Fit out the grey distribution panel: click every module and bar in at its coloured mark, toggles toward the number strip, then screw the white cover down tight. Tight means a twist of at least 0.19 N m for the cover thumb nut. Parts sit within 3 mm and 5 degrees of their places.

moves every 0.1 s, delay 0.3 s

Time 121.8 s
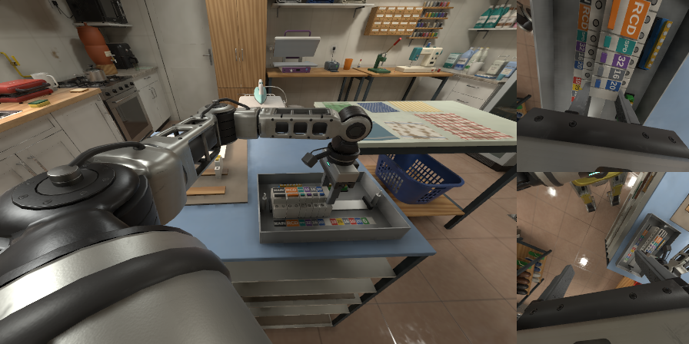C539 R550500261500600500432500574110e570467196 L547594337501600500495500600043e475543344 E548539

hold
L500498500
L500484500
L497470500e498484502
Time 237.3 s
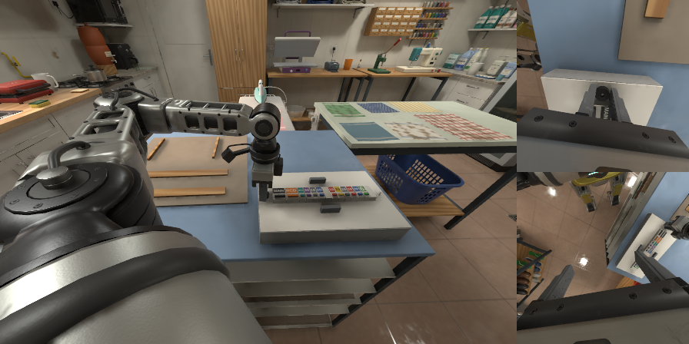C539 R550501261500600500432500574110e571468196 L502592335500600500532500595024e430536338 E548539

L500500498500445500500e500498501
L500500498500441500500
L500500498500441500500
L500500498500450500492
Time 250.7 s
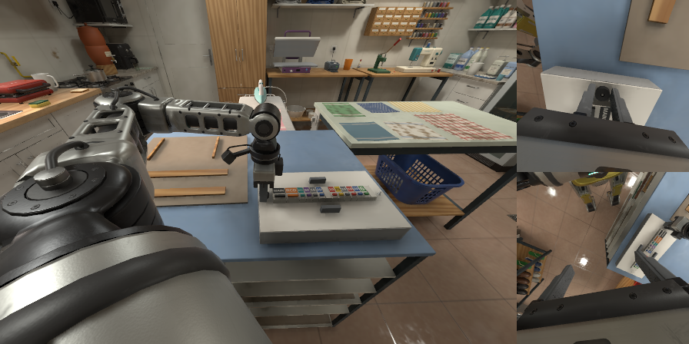C539 R550501261500600500432500574110e571468196 L502592334500600500481500598028e430536338 E548539

L500500501500535500500
L500500502500555500500
Re500501500 L500500502500559500500e499497500
L500500502500559500500
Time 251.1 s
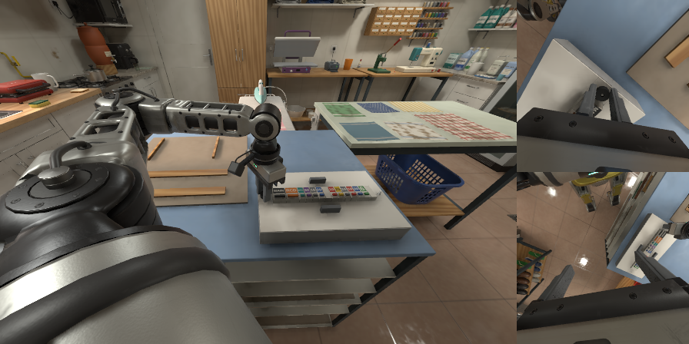C539 R550501261500600500432500574110e571468196 L502592334500600500476500597024e430536338 E548539

L501500502500550500510
L500500500500509500504
L500500499500465500500
L500500498500445500500
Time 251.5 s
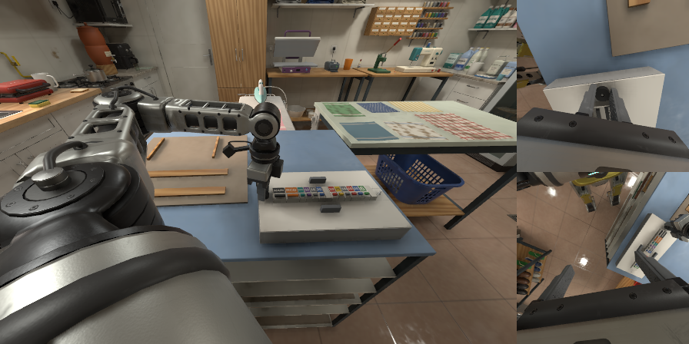C539 R550501261500600500432500574110e571468196 L502592335500600500548500588034e430535338 E548539

L500500498500441500500
L500500498500441500500
L500500498500450500492e500497501
L500500500500491500500
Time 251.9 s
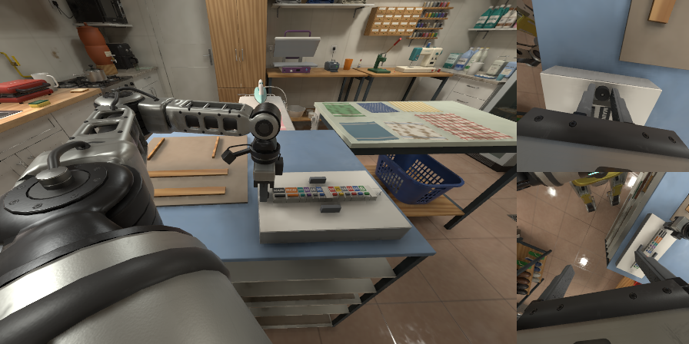C539 R550501261500600500432500574110e571468196 L502592334500600500470500595028e430536338 E548539

L499500501500535500500
L499500502500555500500
L500500502500559500500
L500500502500559500500
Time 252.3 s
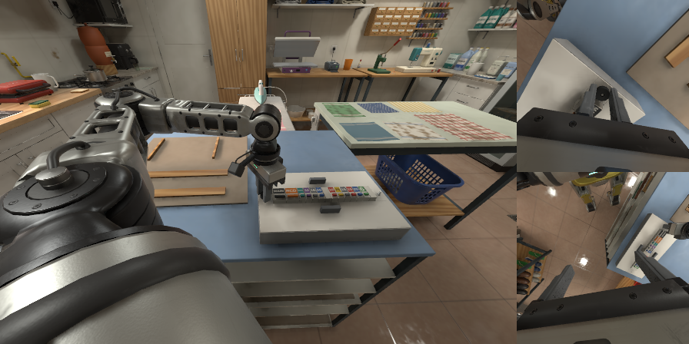C539 R550501261500600500432500574110e571468196 L502592334500600500476500597023e430536338 E548539

L500500502500550500510
L500500500500509500505
L500500499500465500500
Re500501500 L500500498500445500500e501497500
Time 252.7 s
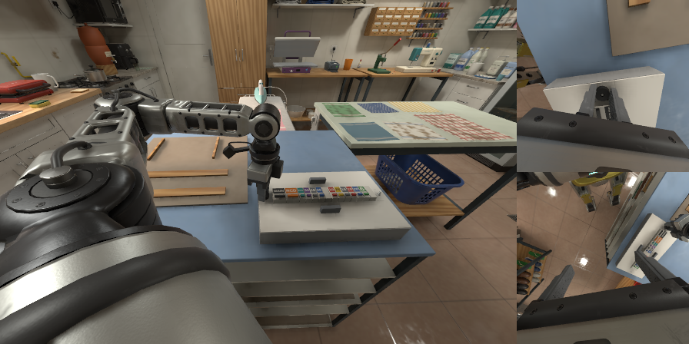C539 R550501261500600500432500574110e571468196 L502592335500600500548500588034e429536338 E548539

L500500498500441500500
L500500498500441500500
L500500498499450500492
L500500500500491500500
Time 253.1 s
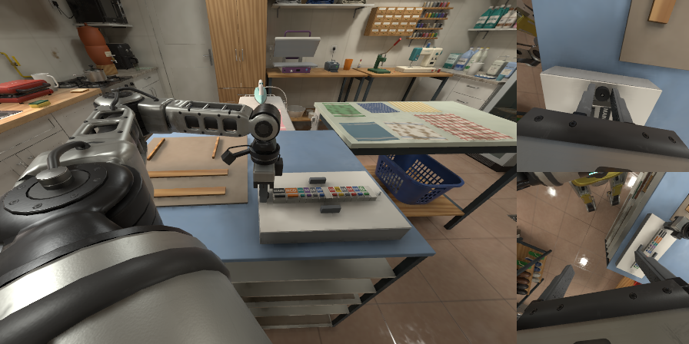C539 R550501261500600500432500574110e571468196 L502592334500600501470499595028e430535338 E548539

L500500501500535500500
L500500502500555500500
L500500502500559500500
Re500501500 L500500502500559500500e500497500
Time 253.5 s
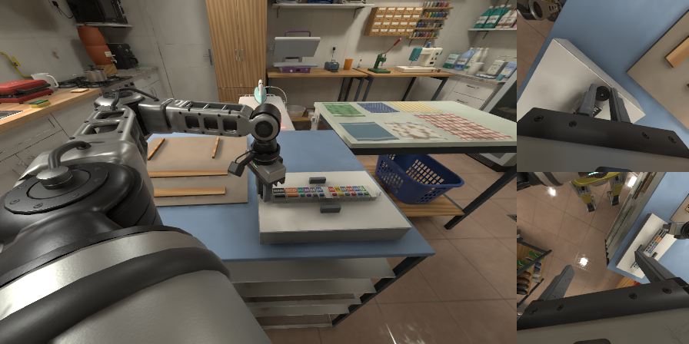C539 R550501261500600500432500574110e571468196 L502592334500600500466500594024e430536338 E548539

L500500502500550500510
L500500500500509500505
L500500499500465500500
L500500498500445500500
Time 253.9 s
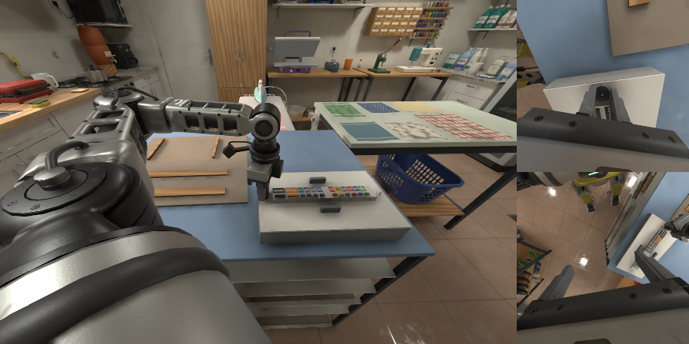C539 R550501261500600500432500574110e571468196 L502592335500600500548500588023e429535338 E548539

L500500498500441500500
L500500498500441500500
L500500498500450500492
L500500500500491500500
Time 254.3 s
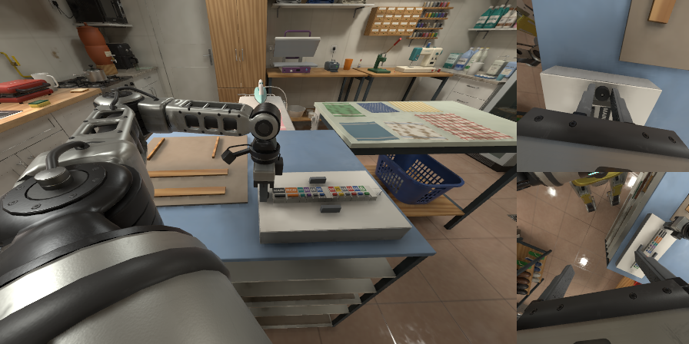C539 R550501261500600500432500574110e571468196 L502592334500600500480500598028e430536338 E548539

L500500501500535500500e499497500
Re498500499 L500500502500555500500
L500500502500559500500e499499501
L500500502500559500500
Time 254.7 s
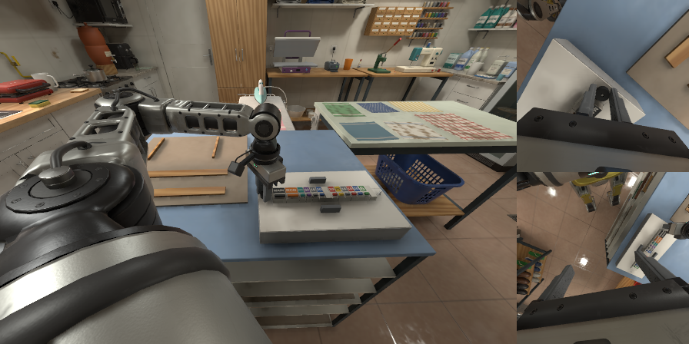C539 R550501261500600500432500574110e571468196 L502593334500600500466500594024e430536338 E548539

L501500502500555500500
L501500501500534500500
hold
L500500500
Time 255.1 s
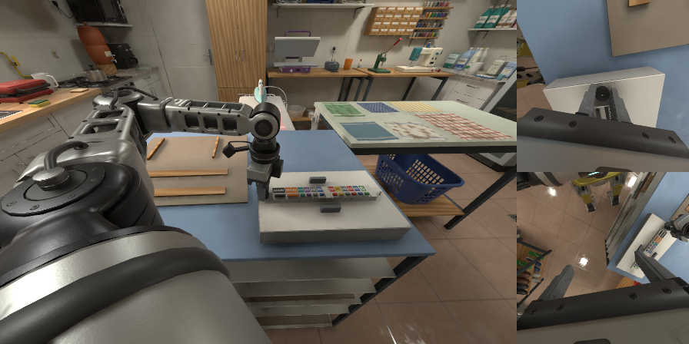C539 R550501261500600500432500574110e571468196 L502592335500600500550500587024e430536338 E548539

hold
L500500500500500500500
hold
L500500500500487500510
L500500499500463500504
L499500498500447500500
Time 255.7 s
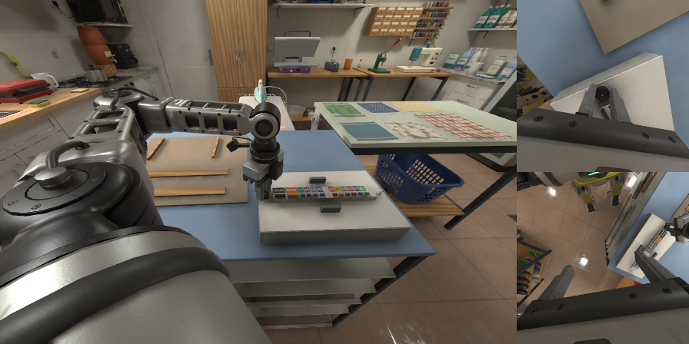C539 R550501261500600500432500574110e571468196 L502592335500600500558500581024e430536338 E548539

L499500498500442500500
L500500498500441500500e500498501
L501500498500441500500
L501500499500468500492
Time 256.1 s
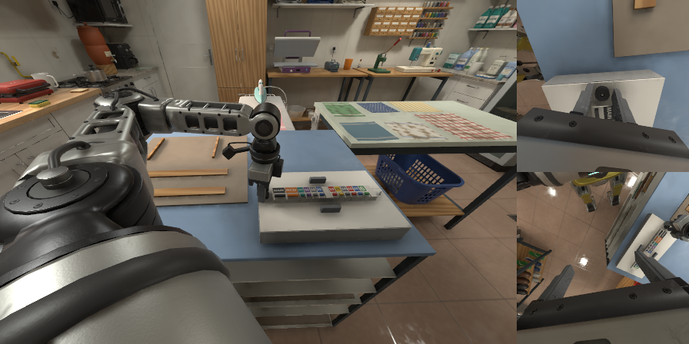C539 R550501261500600500432500574110e571468196 L501592335500600500492500600034e429536338 E548539

L500501500500516500500
L499501501500548500500
L499501502500558500500
L500500502500559500500
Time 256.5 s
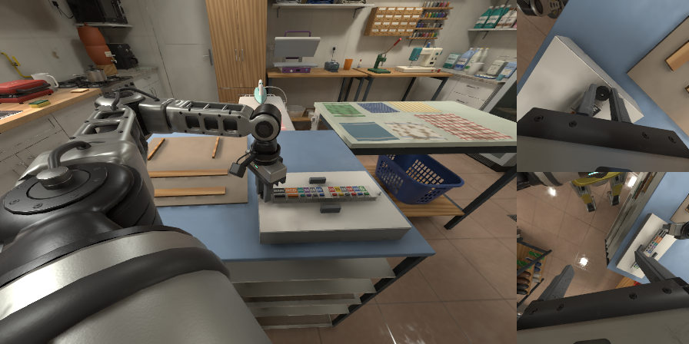C539 R550501261500600500432500574110e571468196 L502592334500600500456499590025e430536338 E548539

L500500502500559500500e500498501
L500500501500532500510
L500500500500484501504
L499500498500452500500
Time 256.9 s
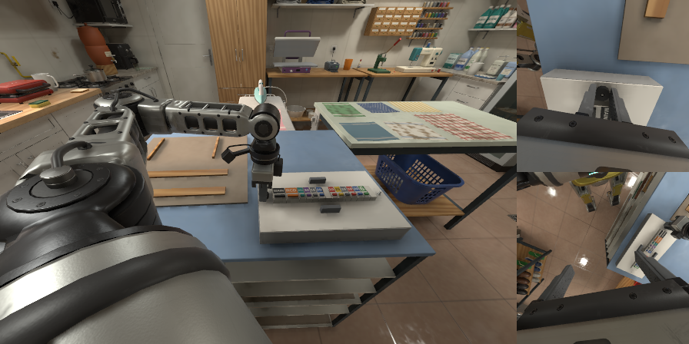C539 R550501261500600500432500574110e571468196 L502592335500600500532500595025e429536338 E548539

L500500498500443500500
L500500498500441500500
L501500498500441500500
L500500499500468500492e500497501
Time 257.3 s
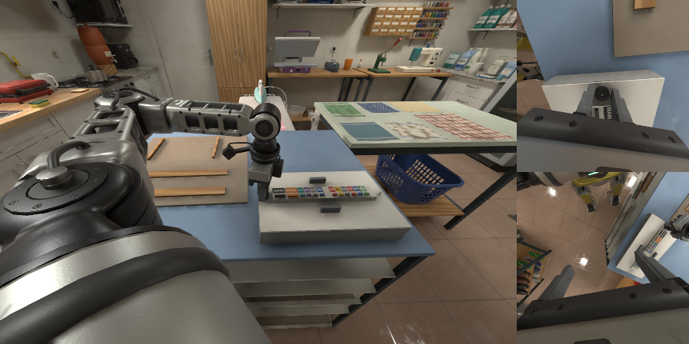C539 R550501261500600500432500574110e571468196 L501592335500600500503500600029e430536338 E548539

L500500501500516500500
L500500502500548500500
L500500502500557500500
L500500502500559500500
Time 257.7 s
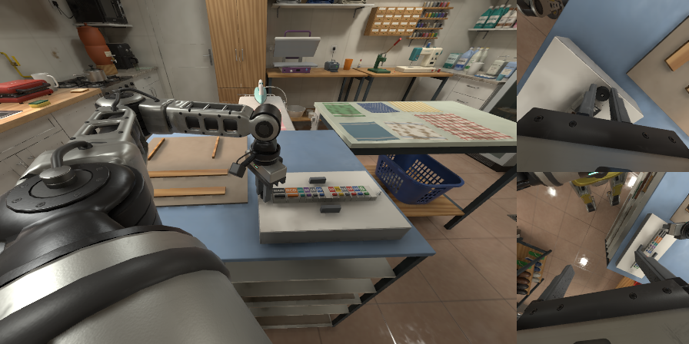C539 R550501261500600500432500574110e571468196 L502593334500600500456500590024e430536338 E548539

L501500502500559500500
L500500501500532500510
L499500500500486500504
L499500499500454500500
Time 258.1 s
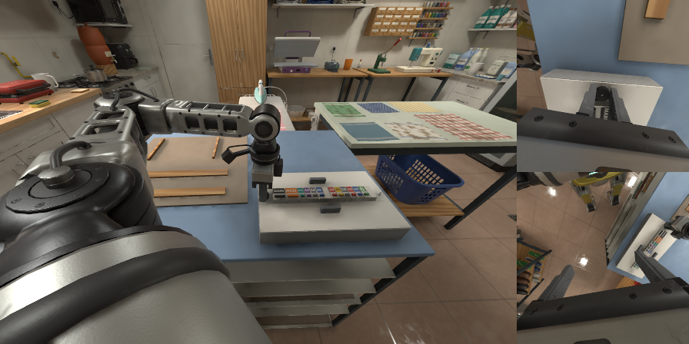C539 R550501261500600500432500574110e571468195 L502593335500600500531500595024e430536338 E548539

L500500498500443500500e500498501
L501500498500441500500
L501500498500441500500
L500500498500468500492
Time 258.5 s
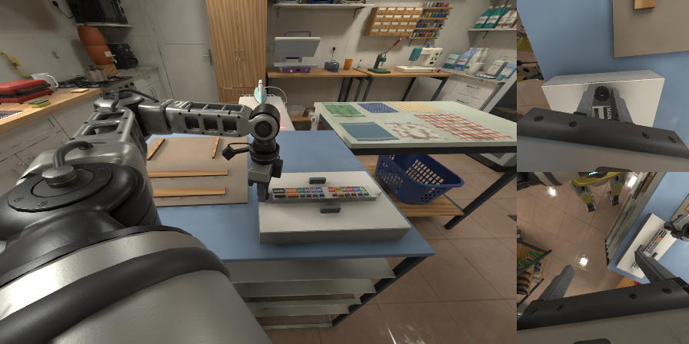C539 R550501261500600500432500574110e571468195 L501593335500600500492500600028e429536338 E548539

L500500500500516500500
L499500501500547500493
L499500502500554500500
L500500502500542500500
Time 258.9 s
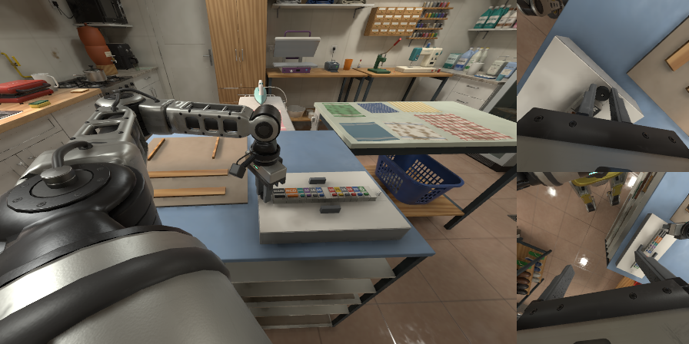C539 R550501261500600500432500574110e571468195 L502593334500600500456500590024e430536338 E548539

L500500501500521500500
hold
L500500500500502500504
hold
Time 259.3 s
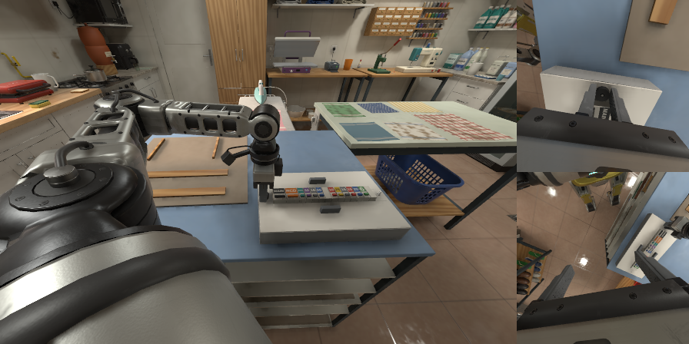C539 R550501261500600500432500574110e571468196 L502593335500600500510500599025e429537338 E548539

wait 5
L500501500
hold
hold
Re500501500 L500501501500515500500e501496501
L501501501500526500500
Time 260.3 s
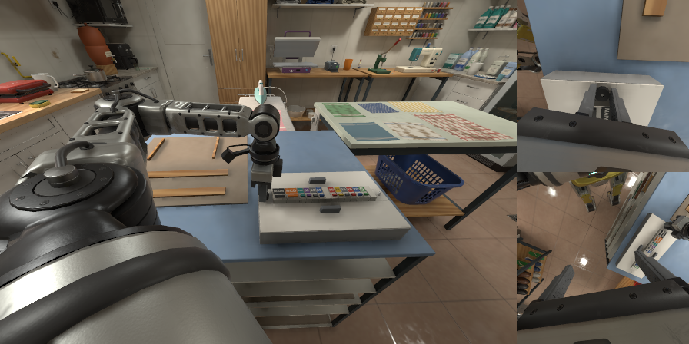C539 R550501261500600500432500574110e571468196 L502593335500600500513500599024e429537338 E548539

L501501501500519500500
hold
hold
L500501501500514500500
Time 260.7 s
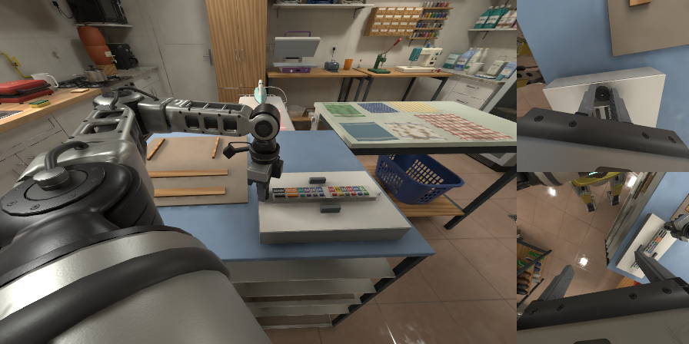C539 R550501261500600500432500574110e571468196 L502593335500600500536500593025e430536338 E548539

L500501501500526500500
L500501501501519500500
hold
L501500500500500500504
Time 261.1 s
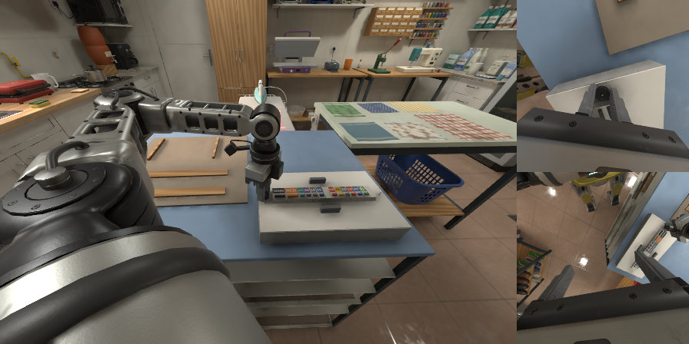C539 R550501261500600500432500574110e571468196 L502593335500600500554500584024e430536338 E548539

hold
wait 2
L500500499500475500510
L500500498500450500505
L499500498500441500500
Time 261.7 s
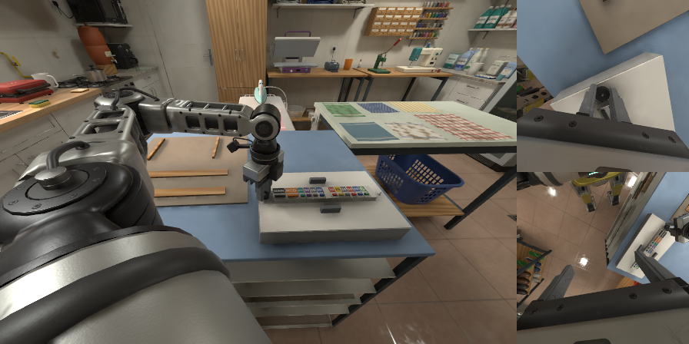C539 R550501261500600500432500574110e571468196 L502593335500600500559500581023e430536338 E548539

L500500498500441500500
L500500499500441500500
L500500499500449500492
Re500501500 L500500500500491500500e500497500
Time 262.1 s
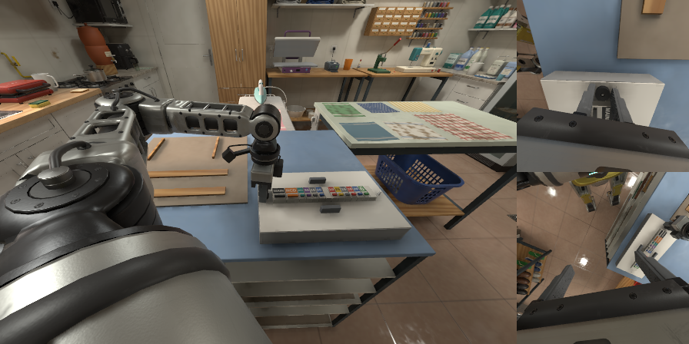C539 R550501261500600500432500574110e571468196 L502593334500600500492500600028e430536338 E548539

L500500501500535500500
L500500502500553500500
L499500502500550500492
L499500501500531500500
